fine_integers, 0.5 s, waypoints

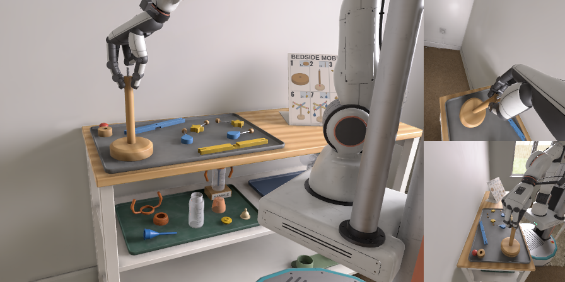R 605 272 223, 0 2 -100, 94 35 0, 12, tips 16 50 176, 33 80 177, 8 87 178, -14 61 80, -31 60 72. Camera -208 819 431, 62 -69 -36, -73 -68 4
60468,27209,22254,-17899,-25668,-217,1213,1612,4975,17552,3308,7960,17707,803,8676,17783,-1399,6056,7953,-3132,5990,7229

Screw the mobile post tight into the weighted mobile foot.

60545,27265,22182,-17607,-25846,-235,1846,1576,4707,17566,3285,8333,17724,806,9025,17799,-1398,6014,7994,-3084,5986,7228
